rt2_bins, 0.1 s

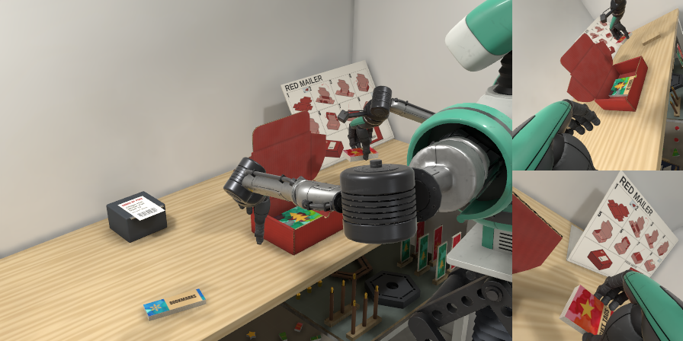R 506 -284 952, -1 -12 -99, 83 -55 6, 46, tips 14 18 124, 21 78 126, 4 79 126, -12 79 122, -28 74 110. L 405 300 1017, 12 -16 -98, -57 80 -20, 70, tips 15 -5 125, 21 -89 125, 4 -89 125, -12 -90 122, -28 -91 108. Base. Camera -292 1134 1644, 59 -69 -42, -77 -63 -3

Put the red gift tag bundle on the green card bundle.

0 126 146 127 129 128 140 173 128 128 128 128 128 128 128 128 128 128 128 128 128 128 128 128 128 128 128 128 128 70 128 128 128 128 128 128 128 128 128 128 128 128 128 128 128 128 128 128
